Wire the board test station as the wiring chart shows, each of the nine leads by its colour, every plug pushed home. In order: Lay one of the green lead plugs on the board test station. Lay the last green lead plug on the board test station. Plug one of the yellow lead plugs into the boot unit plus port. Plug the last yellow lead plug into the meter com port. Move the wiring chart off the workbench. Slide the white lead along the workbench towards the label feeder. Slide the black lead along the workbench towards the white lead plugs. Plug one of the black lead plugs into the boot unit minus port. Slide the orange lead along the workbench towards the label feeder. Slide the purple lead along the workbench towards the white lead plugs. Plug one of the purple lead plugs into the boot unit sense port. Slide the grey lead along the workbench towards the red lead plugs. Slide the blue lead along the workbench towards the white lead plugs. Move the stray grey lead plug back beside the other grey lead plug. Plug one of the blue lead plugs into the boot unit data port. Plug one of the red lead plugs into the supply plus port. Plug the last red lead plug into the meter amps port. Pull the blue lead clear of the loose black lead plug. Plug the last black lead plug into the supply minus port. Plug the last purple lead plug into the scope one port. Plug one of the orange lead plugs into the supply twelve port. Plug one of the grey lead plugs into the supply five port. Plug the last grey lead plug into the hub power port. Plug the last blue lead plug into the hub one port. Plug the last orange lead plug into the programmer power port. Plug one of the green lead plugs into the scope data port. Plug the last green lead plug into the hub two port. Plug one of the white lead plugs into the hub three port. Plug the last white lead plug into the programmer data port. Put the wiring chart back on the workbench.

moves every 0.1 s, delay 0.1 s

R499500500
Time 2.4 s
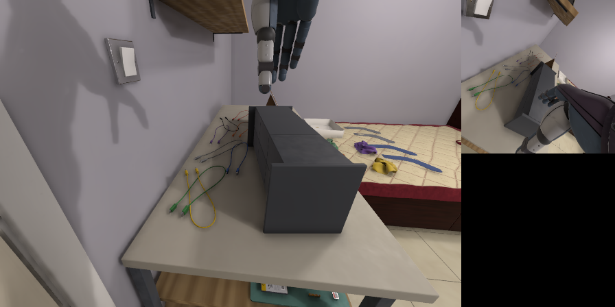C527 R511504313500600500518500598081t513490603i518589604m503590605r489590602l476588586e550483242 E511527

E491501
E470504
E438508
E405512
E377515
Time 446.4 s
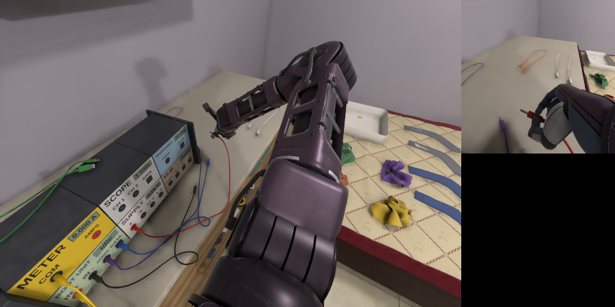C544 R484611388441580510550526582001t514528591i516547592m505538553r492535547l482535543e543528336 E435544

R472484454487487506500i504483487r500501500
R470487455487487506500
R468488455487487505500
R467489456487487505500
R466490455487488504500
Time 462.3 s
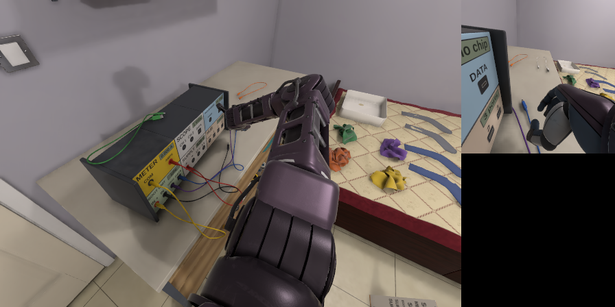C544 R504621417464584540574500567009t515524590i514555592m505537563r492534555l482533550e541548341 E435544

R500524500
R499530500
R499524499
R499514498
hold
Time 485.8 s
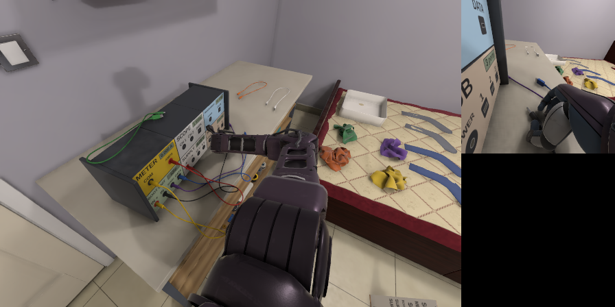C544 R497639404471584546585500553011t514523591i514556591m505537563r492534555l481534549e542581335 E435544

R500503499
hold
hold
hold
hold
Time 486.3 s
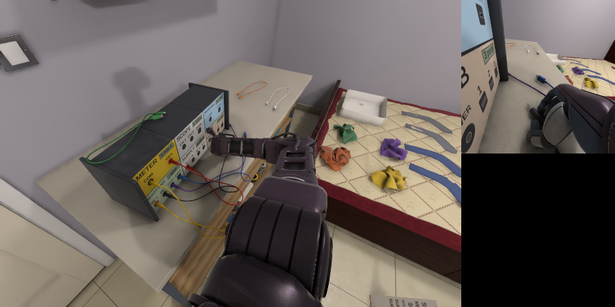C544 R497640404471584546585500553011t514523591i514556591m505537563r492534555l481534549e542582334 E435544

Rt500505500i500495500l501499501
hold
hold
Ri500495500
Rt500497500i500499500
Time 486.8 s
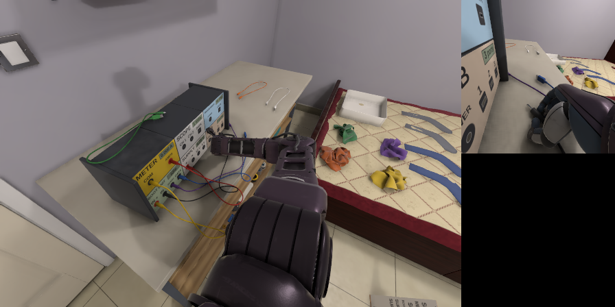C544 R497640404471584546585500553005t514527591i515552592m505537563r492534556l482533550e542582334 E435544

Rt501504496i502493496m500500498r500500499l500500499
Rt502512493i503488492m500500497r500500497l500500498
Rt503518490i504483489
Rt502516492i502486491m500500497l501500498
Rt503516492i502484491r500500498l501501498
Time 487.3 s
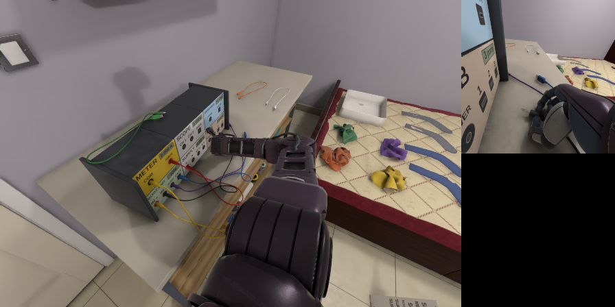C544 R497640404471584546585500553001t514529589i517548590m505537560r492534553l482533548e542582334 E435544

Rt503517491i503484490m500500497r500500498
Rr500500498l500500498
Ri504484488m500500497r500500498l500500498
hold
R499489497499498502500m500500498r500500498l500500498
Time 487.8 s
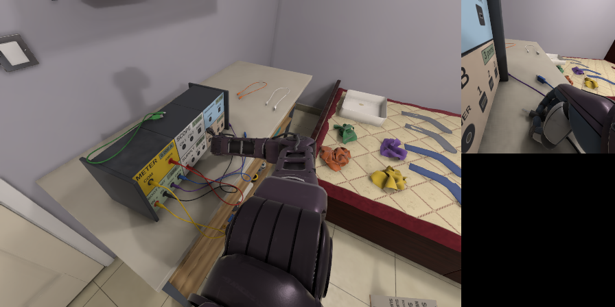C544 R497640404471584546585500553000t514530590i516547591m505537556r492534551l482533545e542582334 E435544

R497472493496495505500
R491465483493490508500m500501498r500501498l500501499e522467501
R483471470489485512500e527486490
R479481462485481515500e529506481
R478486460483480516500e525511480
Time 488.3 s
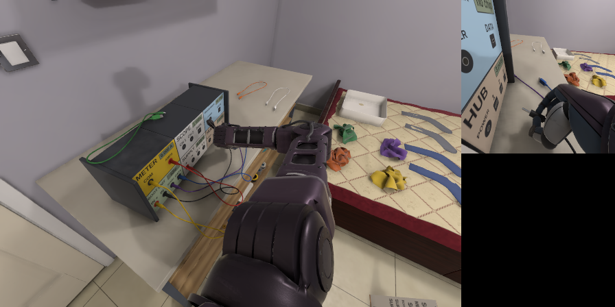C544 R493630398458584534577514562000t514530590i515547591m505538553r492535548l482534543e549573334 E435544

R477490459481479515500r499501499l500501499e517514483
R475492458480478514500
R473497460480479513500
R472502464481482511500
R473510473484486507500
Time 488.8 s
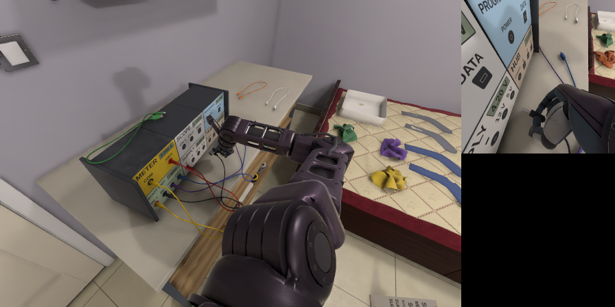C544 R481625377434574490545550574000t514530590i516547591m505538553r491536547l482535543e557578327 E435544

R477517488490491504500
R485517499
R493510502
hold
hold
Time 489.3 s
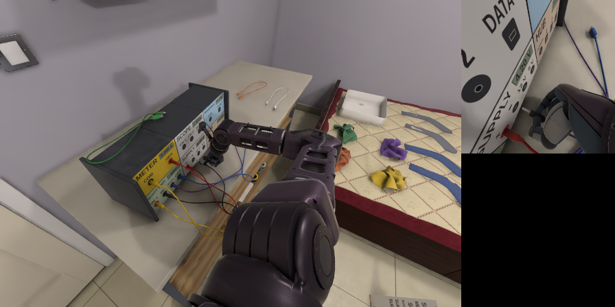C544 R472631370432567470532564570000t514530590i515547591m505538553r491536547l482535543e552577331 E435544

R496500500500499500500e497495504
R493501500
R494501500500500500500
R497500499
hold
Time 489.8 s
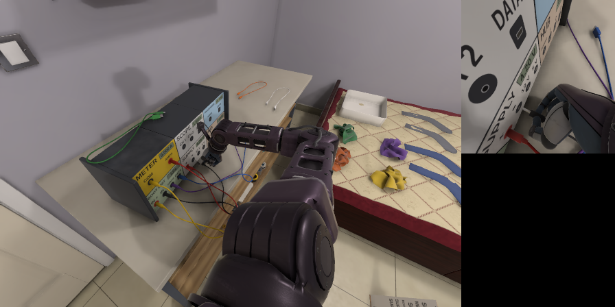C544 R471631371432566469531564570000t514530590i515547591m505538553r491536547l482535543e551575332 E435544

hold
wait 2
R498500499
R497500499
R496499500
R496499501
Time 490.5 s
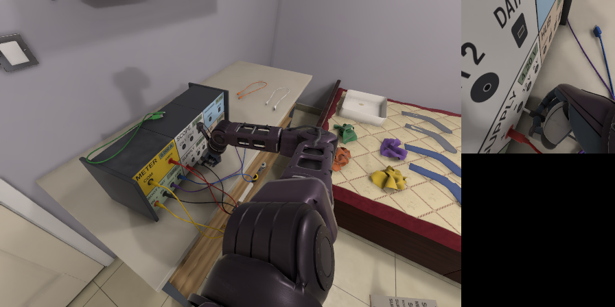C544 R470631371432566470531564570000t514530590i515547591m505538553r491536547l482535543e550575333 E435544

R496500501
R496499501
R497498502500501500500
R498498502500502500500
R498498501
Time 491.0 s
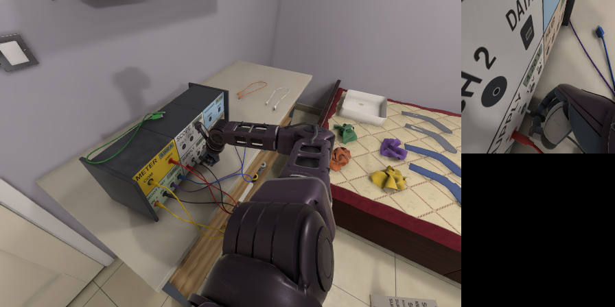C544 R468631371432566470531564570000t514530590i515547591m505538553r491536547l482535543e549574334 E435544

hold
hold
hold
hold
R498498500500501499500
R496498502499503497500
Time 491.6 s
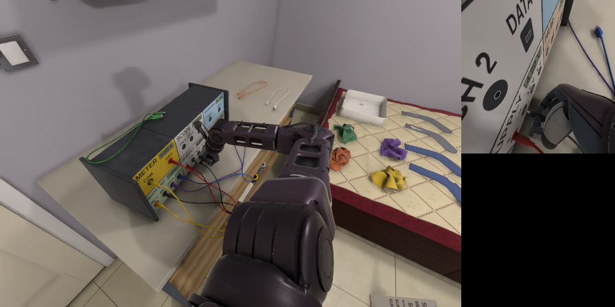C544 R468631372431566471532564569000t514530590i516547591m505538553r491536547l482535543e549574334 E435544

R494497503498505495500t505517491i504484488
R493497503499507497500
R492497502501508500500
R493498502501507502500
R492498502501505501500
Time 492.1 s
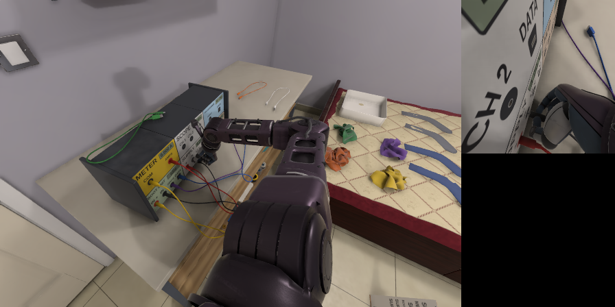C544 R466630373431569477541564565000t513530590i515547591m505538553r491536547l482535543e545571337 E435544

R490499503
R488498503
R488498503e493496504
Re496495503
Rt505516490
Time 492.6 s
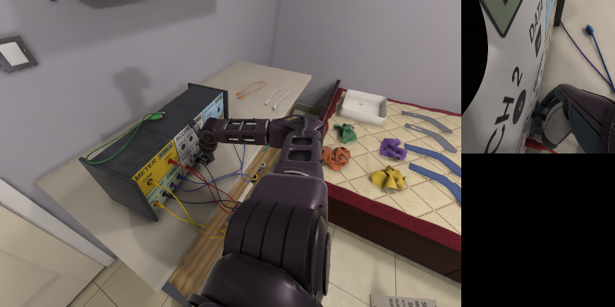C544 R464631374430569479544564564000t512530589i515548591m505538553r491536547l482535543e543571338 E435544

hold
hold
R496497500t505515492i504484490
R499497499t502507497i501492496
Rt500499500i500499500
Rt500497500i500502500
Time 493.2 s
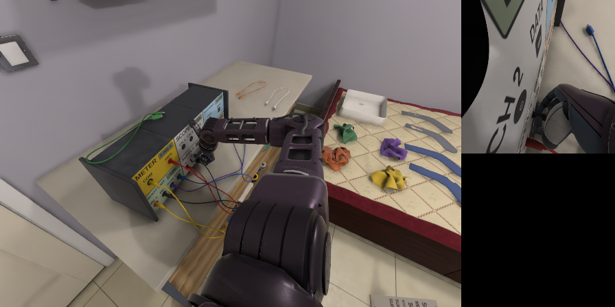C544 R464630373430568479543564564000t512530589i515548592m505538553r491536547l482535543e544569338 E435544

R498498498t500495500i500504499
Rt501492501i499507499m500499503r500499502l500499501
Rt502495501i499507499m500500505r500499503l501498504
Ri499505500m500500505l500499503
Ri500501501m500500505r500499505l501498503
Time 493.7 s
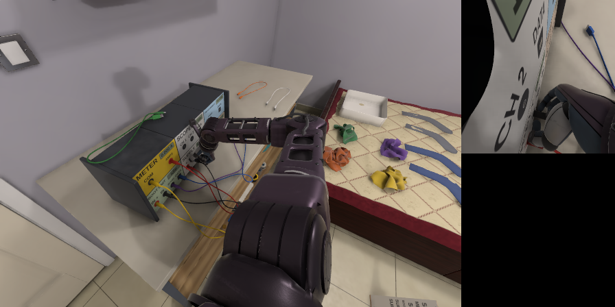C544 R465630373430568479543564564011t513523590i514557591m505537556r491535549l482534545e544569337 E435544

Rm500500504l500499504
R501500499m500499504r500499504
R501501499i500499500
R501501499t501500500m500500502r500500502l501500501
Rm500500502
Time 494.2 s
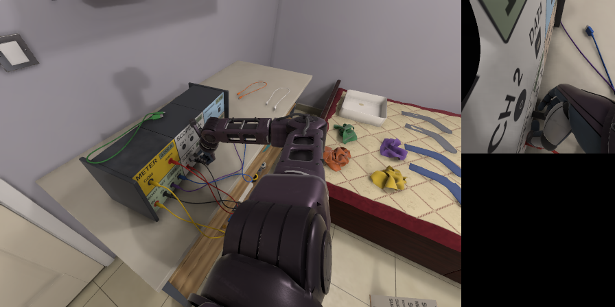C544 R465630373430568479543564564011t514523590i514557592m505536561r491534554l482533549e545570337 E435544

hold
hold
R510493499t499495500i499504499
R521485500
R528480501
R527481501m500500499
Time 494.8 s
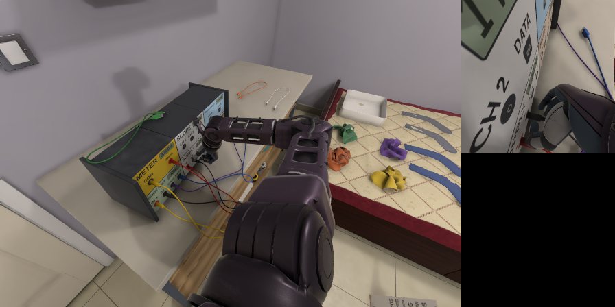C544 R469628373430568479543564564015t514520590i514559591m505536563r491534555l482533550e549571335 E435544

R517487500
hold
R500499499500500500500
hold
hold
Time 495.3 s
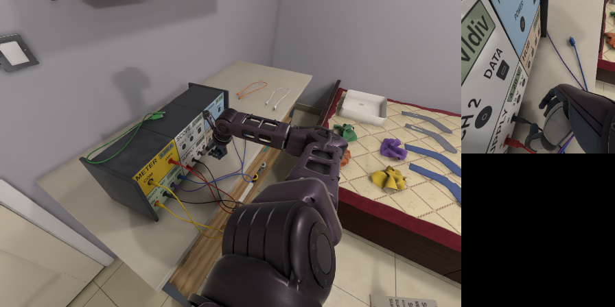C544 R476622374430568479543564564018t513518590i514560591m505536562r491534555l482533550e554575330 E435544

B500497499
R499499500 B499489497
B498478494
B497467491
R501501501 B496458488
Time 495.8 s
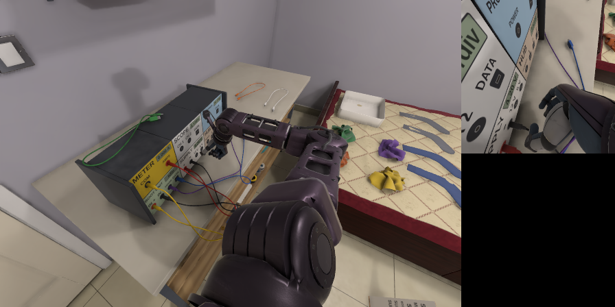C544 R477622375430568480543563564018t513518590i514560591m505536562r491534555l482533550e555575332 E435545

B495451486
B494448485
B494447485
B495451486
B495456487
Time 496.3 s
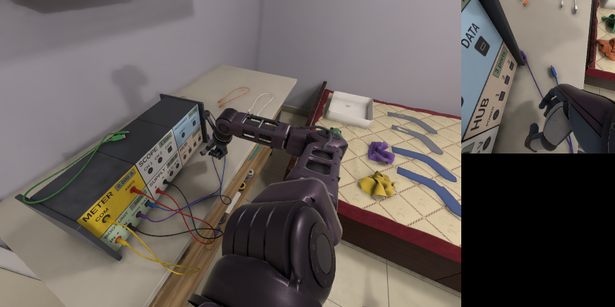C544 R476622374430568479543564564018t513518590i514560591m505536562r491534555l482533550e556575332 E435544

B496464490
B497474493
B499486496
hold
hold
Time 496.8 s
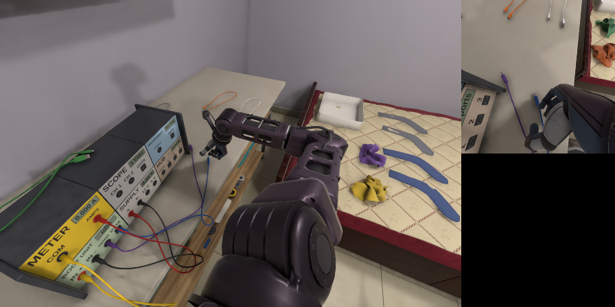C545 R476622373430568479543564564018t513518590i514560591m505536562r491534555l482533550e553575329 E435544

hold
hold
hold
hold
Re499509497
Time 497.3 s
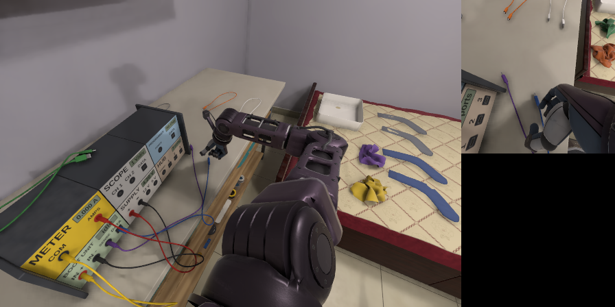C544 R476622374430568479543564564018t513518590i514560591m505536562r491534555l482533550e554575330 E435544

Re497517495
R499499504502499499500e493518497
R497498522509495496500e488505506
R495497539516490494500
R495495549521487492500
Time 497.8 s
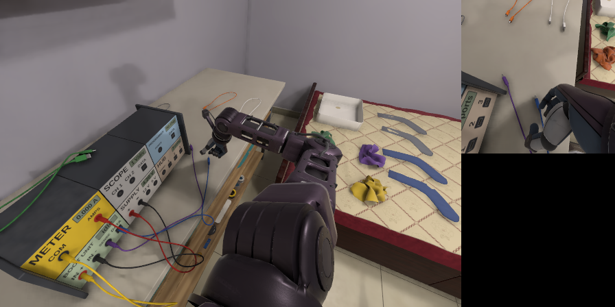C544 R476622377432570481543560568018t513518590i514560591m505536562r491534555l482533550e552580330 E435544

R493495549524486492500
R485495545526486493500
R476498540527486494500
R469506531526488495500
R468516521523489496500
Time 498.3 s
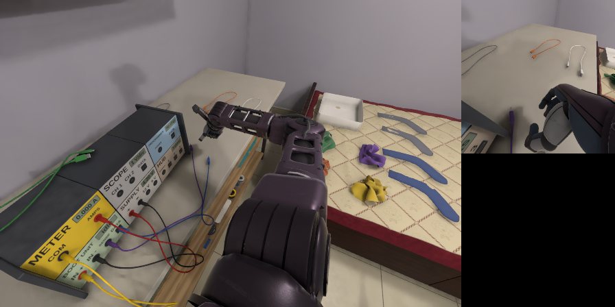C544 R470621400444583496529524593018t513518590i514560591m505536562r491534555l482533550e542571338 E435544

R477526510516492498500
R489528503509496499500
R497519499
R499508498502500501500
hold
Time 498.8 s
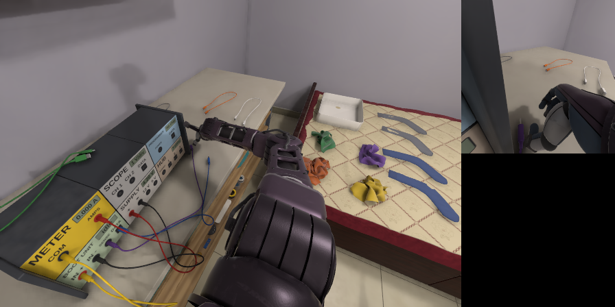C544 R462631407447584509518501598018t513518590i514560591m505536562r491534555l482533550e533583337 E435544

hold
R500499499500500500500
hold
R504499494t501505500i501496500
R515499479500503499500
R520500463499505498500i501496500
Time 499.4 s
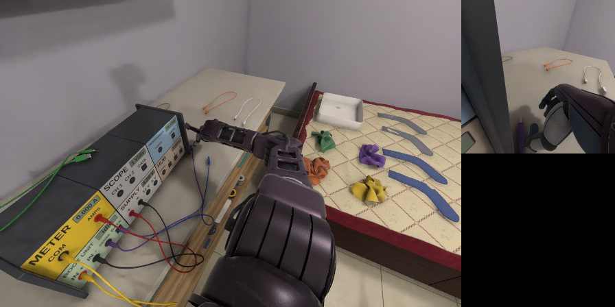C544 R463632405447584510519500598015t514520590i514559591m505536562r491534555l482533550e537582336 E435544

R509502453499506497500i500496500
R493505451499507497500t500501500i500496500
R481508457499506497500t500501500i500496500
R479508467499505498500t500503500i500496500
R486505482t500503500i500496500
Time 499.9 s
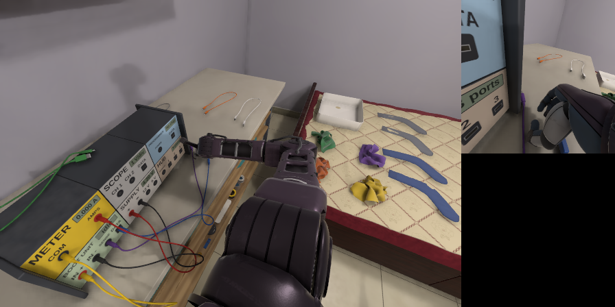C544 R463634385452586515529500596008t514524590i515553591m505536562r491534555l482533550e540588332 E435544

R494501492t500503500i500496500
Rt500503500i500496500
Rt500503500i500496500
Rt500503500i500495500
Rt500503500
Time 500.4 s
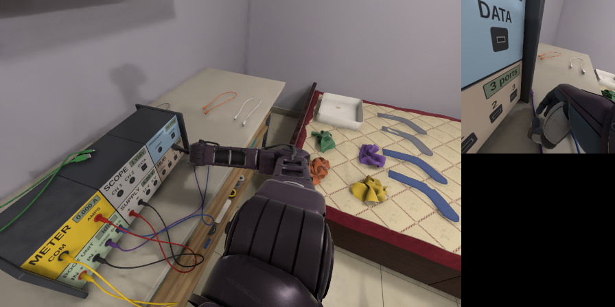C544 R461635382452586515530500595001t514528590i515548591m505536562r491534555l482533550e539589332 E435544

Rt500504500i500496500
R499499500t500504500i500497500
Rt500504500
Rt500504500
R499500499t500502500i500499499
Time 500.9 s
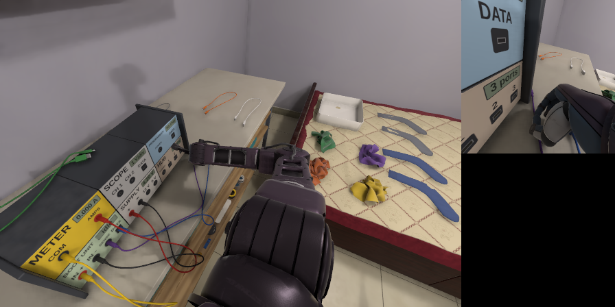C544 R461634382452586515530500595000t514533591i516543592m505536562r491534555l482533550e539589332 E435544

Rt501502498i501496497m500500499r500500499l500500499
Ri501496498m500500498r500500498l500500498
R496504500m500500497r500500497
R491511501e490508499
R490515501m500500498r500501498l500501499
R494514500m500501498l500501499
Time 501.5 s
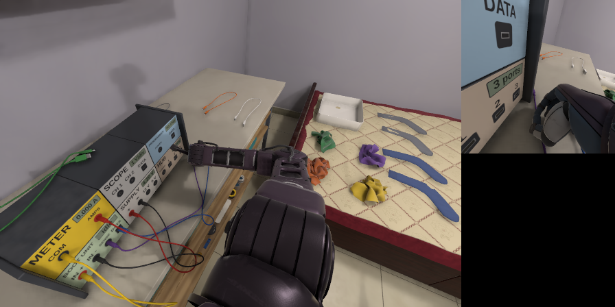C544 R458637382452587515530500595000t515533590i516542592m505536559r491534553l482533548e536592331 E435544

R498510499l500501499
Rt500503499r500500499
Ri500497498
Rt501510495i502490493
Rt502517490i503485488m500500499r500501499l500500499
